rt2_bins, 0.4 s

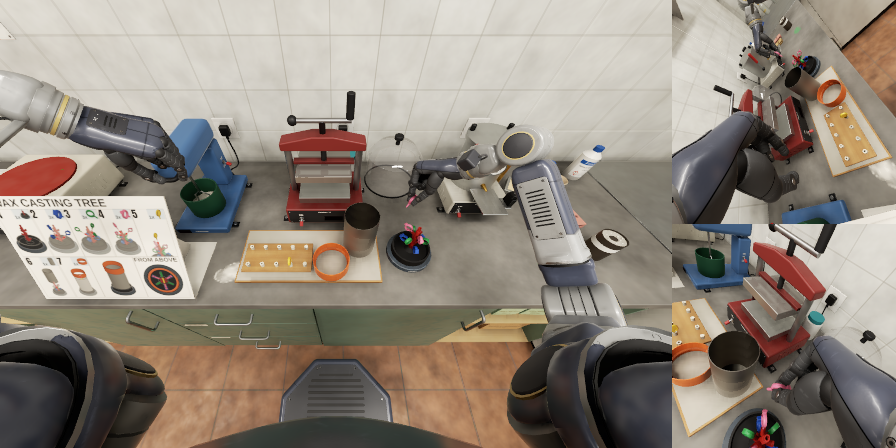R 505 -195 225, -15 27 -95, 84 54 2, 0, tips 15 38 125, 17 50 125, 6 44 67, -10 41 60, -22 40 54. L 441 320 351, 24 4 -97, -19 98 -1, 12, tips 15 -28 124, 15 -66 125, 7 -43 74, -9 -40 66, -21 -39 59. Base. Head 0 53. Camera 108 0 640, 61 0 -80, 0 -100 0

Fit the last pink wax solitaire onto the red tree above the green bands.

0 130 73 95 137 146 103 255 128 128 128 128 128 128 128 128 128 128 128 128 128 128 128 128 128 128 128 128 128 222 128 128 128 128 128 128 128 128 128 128 128 128 128 128 128 128 128 128 128 128
